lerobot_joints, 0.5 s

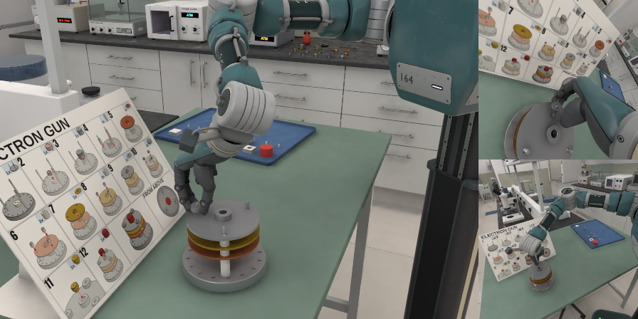R joints 95 14 -111 88 73 -100 142, 561 -35 117, 0 1 -100, 38 -93 -1, 15, tips 15 31 124, 24 60 126, 6 62 125, -10 43 56, -22 42 51. Torso joints 752. Base. Camera 805 635 523, -40 -82 -41, -90 44 -1
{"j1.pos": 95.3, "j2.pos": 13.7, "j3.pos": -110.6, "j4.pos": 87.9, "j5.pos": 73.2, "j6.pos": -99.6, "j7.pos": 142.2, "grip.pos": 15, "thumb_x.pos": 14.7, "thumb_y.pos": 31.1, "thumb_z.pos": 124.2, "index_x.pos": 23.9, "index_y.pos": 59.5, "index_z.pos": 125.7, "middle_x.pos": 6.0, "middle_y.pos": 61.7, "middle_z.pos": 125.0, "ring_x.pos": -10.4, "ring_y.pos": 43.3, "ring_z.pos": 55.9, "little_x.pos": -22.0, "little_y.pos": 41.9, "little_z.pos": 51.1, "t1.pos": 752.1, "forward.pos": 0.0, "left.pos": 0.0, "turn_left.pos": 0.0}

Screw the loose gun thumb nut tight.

{"j1.pos": 92.8, "j2.pos": 10.9, "j3.pos": -108.3, "j4.pos": 80.4, "j5.pos": 78.1, "j6.pos": -105.2, "j7.pos": 150.9, "grip.pos": 0, "thumb_x.pos": 23.4, "thumb_y.pos": 62.5, "thumb_z.pos": 111.0, "index_x.pos": 20.7, "index_y.pos": 43.4, "index_z.pos": 119.2, "middle_x.pos": 5.4, "middle_y.pos": 46.4, "middle_z.pos": 118.0, "ring_x.pos": -10.6, "ring_y.pos": 43.6, "ring_z.pos": 55.5, "little_x.pos": -21.6, "little_y.pos": 41.9, "little_z.pos": 51.2, "t1.pos": 752.0, "forward.pos": 0.0, "left.pos": 0.0, "turn_left.pos": 0.0}
